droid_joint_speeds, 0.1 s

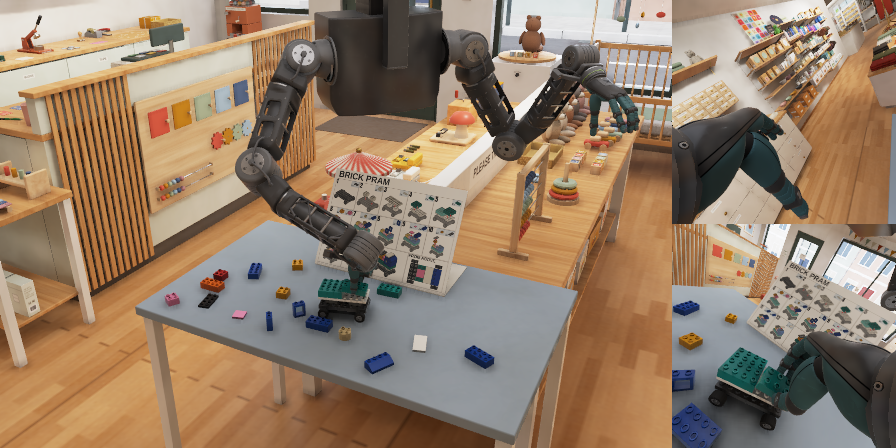R joints 34 34 -59 76 87 -102 -112, 357 -210 103, -23 -7 -97, -84 53 16, 26, tips 15 25 124, 24 66 125, 5 66 125, -10 43 56. L joints 2 26 36 134 44 -90 -4, 449 437 466, 34 -1 -94, -94 0 -34, 96, tips 15 12 123, 21 -106 124, 4 -106 125, -13 -107 122. Torso joints 521. Base. Camera 1733 -706 959, -86 28 -42, 32 95 -2

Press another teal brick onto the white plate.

[0.00, -0.04, -0.03, -0.05, -0.04, 0.01, -0.05, 0.89, 0.000, 0.000, 0.000, 0.000, 0.000, 0.000, 0.000, 0.000, 0.000, 0.000, 0.000, 0.000, 0.00, 0.00, -0.01, 0.00, -0.01, 0.00, 0.00, 0.00, 0.000, 0.000, 0.000, 0.000, 0.000, 0.000, 0.000, 0.000, 0.000, 0.000, 0.000, 0.000, 0.000, 0.000, 0.000, 0.00]
